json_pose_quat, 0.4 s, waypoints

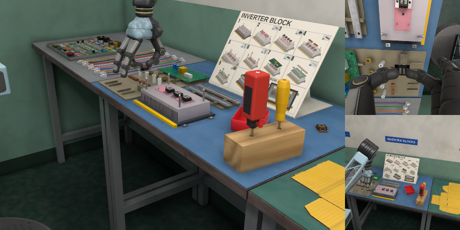R 643 -82 93, -4 0 -100, -99 10 4, 13, tips 0 -20 158, 30 95 176, 0 17 160, -30 95 176. Base. Camera -87 -1140 457, 58 71 -40, 78 -63 0
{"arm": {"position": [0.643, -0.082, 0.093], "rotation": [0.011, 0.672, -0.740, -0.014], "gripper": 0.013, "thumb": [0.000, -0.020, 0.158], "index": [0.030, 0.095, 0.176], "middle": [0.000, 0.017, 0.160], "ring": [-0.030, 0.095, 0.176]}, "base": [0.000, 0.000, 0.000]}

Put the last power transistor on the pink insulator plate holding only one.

{"arm": {"position": [0.636, -0.178, 0.088], "rotation": [0.013, 0.672, -0.741, -0.012], "gripper": 0.000, "thumb": [0.000, -0.015, 0.155], "middle": [0.000, 0.009, 0.157], "ring": [-0.030, 0.096, 0.176]}}
